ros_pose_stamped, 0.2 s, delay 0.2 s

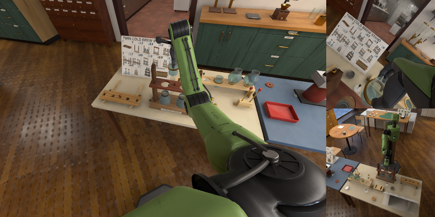R 659 -349 295, 0 0 -100, 85 -52 0, 49, tips 15 14 124, 24 78 125, 6 78 125, -10 43 56. Base. Head -25 52. Camera 116 -31 685, 56 -26 -79, -42 -91 0
pose: {position: {x: 0.6590, y: -0.3490, z: 0.2947}, orientation: {x: -0.873, y: -0.488, z: 0.001, w: 0.001}}
gripper: {position: 0.0488}
thumb: {thumb_x: 0.0150, thumb_y: 0.0144, thumb_z: 0.1241}
index: {index_x: 0.0238, index_y: 0.0781, index_z: 0.1252}
middle: {middle_x: 0.0060, middle_y: 0.0782, middle_z: 0.1252}
ring: {ring_x: -0.0098, ring_y: 0.0427, ring_z: 0.0556}
base: {forward: 0.0000, left: 0.0000, turn_left: 0.000}
head: {pan: -0.437, tilt: 0.909}

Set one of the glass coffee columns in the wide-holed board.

pose: {position: {x: 0.6595, y: -0.3507, z: 0.2938}, orientation: {x: -0.873, y: -0.488, z: 0.001, w: 0.002}}
gripper: {position: 0.0342}
thumb: {thumb_x: 0.0159, thumb_y: 0.0285, thumb_z: 0.1222}
index: {index_x: 0.0235, index_y: 0.0697, index_z: 0.1243}
middle: {middle_x: 0.0059, middle_y: 0.0717, middle_z: 0.1233}
ring: {ring_x: -0.0098, ring_y: 0.0424, ring_z: 0.0559}
base: {forward: -0.0209, left: -0.0004, turn_left: 0.036}
